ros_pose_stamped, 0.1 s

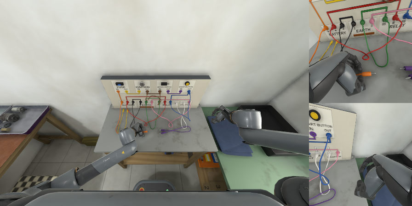R 473 -352 167, 13 34 -93, 82 -57 -10, 11, tips 18 27 107, 26 66 109, 6 44 75, -13 40 67. L 462 84 -1, 2 -44 -90, -93 -34 15, 4, tips 18 -32 107, 25 -61 108, 6 -44 75, -13 -40 67. Base. Head 0 49. Camera 128 0 699, 66 0 -75, 0 -100 0
right_pose: {position: {x: 0.4733, y: -0.3520, z: 0.1671}, orientation: {x: -0.875, y: -0.447, z: -0.139, w: 0.126}}
right_gripper: {position: 0.0111}
right_thumb: {thumb_x: 0.0177, thumb_y: 0.0272, thumb_z: 0.1075}
right_index: {index_x: 0.0257, index_y: 0.0657, index_z: 0.1086}
right_middle: {middle_x: 0.0056, middle_y: 0.0440, middle_z: 0.0750}
right_ring: {ring_x: -0.0131, ring_y: 0.0401, ring_z: 0.0665}
left_pose: {position: {x: 0.4616, y: 0.0839, z: -0.0014}, orientation: {x: 0.809, y: -0.544, z: 0.132, w: 0.181}}
left_gripper: {position: 0.0037}
left_thumb: {thumb_x: 0.0176, thumb_y: -0.0320, thumb_z: 0.1073}
left_index: {index_x: 0.0252, index_y: -0.0606, index_z: 0.1080}
left_middle: {middle_x: 0.0056, middle_y: -0.0438, middle_z: 0.0746}
left_ring: {ring_x: -0.0131, ring_y: -0.0403, ring_z: 0.0672}
base: {forward: 0.0000, left: 0.0000, turn_left: 0.000}
head: {pan: 0.002, tilt: 0.850}

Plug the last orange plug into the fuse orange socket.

right_pose: {position: {x: 0.4735, y: -0.3521, z: 0.1667}, orientation: {x: -0.875, y: -0.447, z: -0.138, w: 0.126}}
right_gripper: {position: 0.0113}
right_thumb: {thumb_x: 0.0175, thumb_y: 0.0273, thumb_z: 0.1074}
right_index: {index_x: 0.0257, index_y: 0.0653, index_z: 0.1085}
right_middle: {middle_x: 0.0056, middle_y: 0.0439, middle_z: 0.0747}
right_ring: {ring_x: -0.0133, ring_y: 0.0400, ring_z: 0.0668}
left_pose: {position: {x: 0.4605, y: 0.0839, z: -0.0075}, orientation: {x: 0.810, y: -0.543, z: 0.130, w: 0.182}}
left_gripper: {position: 0.0044}
left_thumb: {thumb_x: 0.0177, thumb_y: -0.0319, thumb_z: 0.1074}
left_index: {index_x: 0.0255, index_y: -0.0615, index_z: 0.1088}
left_middle: {middle_x: 0.0056, middle_y: -0.0438, middle_z: 0.0747}
left_ring: {ring_x: -0.0132, ring_y: -0.0403, ring_z: 0.0671}
head: {pan: 0.004, tilt: 0.851}
